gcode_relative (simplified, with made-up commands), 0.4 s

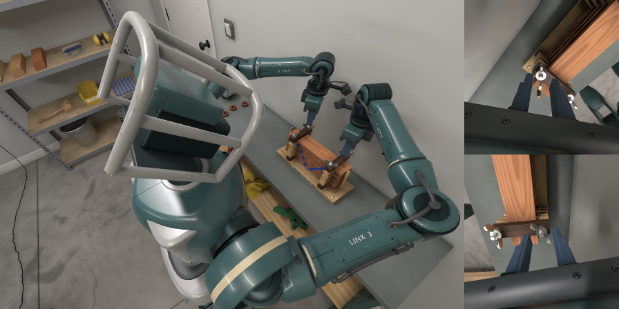R 528 -75 180, 0 0 -100, 99 17 0, 32. L 528 94 194, -1 0 -100, -87 -49 1, 27. Base. Camera 6 -294 750, 27 59 -76, 84 -53 -11

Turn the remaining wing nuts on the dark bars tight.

T1 G91 G1 X-27.1 Y-58.6 Z39.3 A-0.2 B0.1 C0.0 S34.2
